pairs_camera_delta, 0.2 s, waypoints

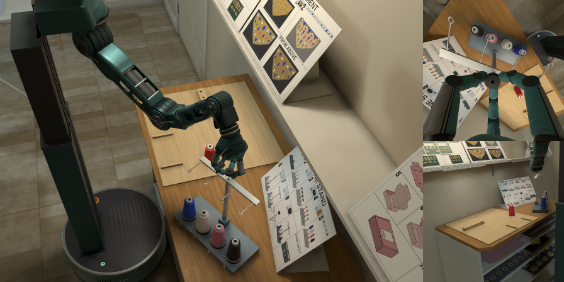R 57 96 1388, -4 71 70, -60 -58 55, 23, tips 0 -21 152, 17 10 151, -16 9 151. Base. Camera 1440, 4 -67 -74

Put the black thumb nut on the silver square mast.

position x=+1 y=+1 z=+3 rotation rx=-0.1 ry=+0.2 rz=+0.1 grip=-15 thumb thumb_x=+0 thumb_y=+9 thumb_z=-4 index index_x=-8 index_y=-8 index_z=-5 middle middle_x=+8 middle_y=-8 middle_z=-5 | base forward=+0 left=+0 turn_left=+0.0
